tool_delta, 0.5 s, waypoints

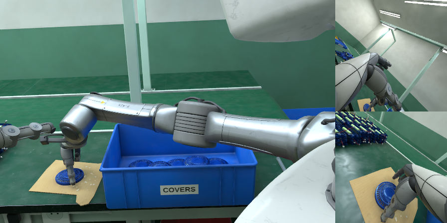R -338 570 914, -13 99 -4, -36 -1 93, 73, tips 9 -10 133, 17 112 134, 7 47 80, -10 43 71. L -242 186 482, 39 -4 92, 87 33 -36, 104, tips 9 10 133, 25 -112 135, 6 -113 135, -11 -113 131. Camera 596, -2 39 92, 100 5 0

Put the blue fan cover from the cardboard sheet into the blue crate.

R497500517500500500501t500500500m500500501r500500500 L500500500
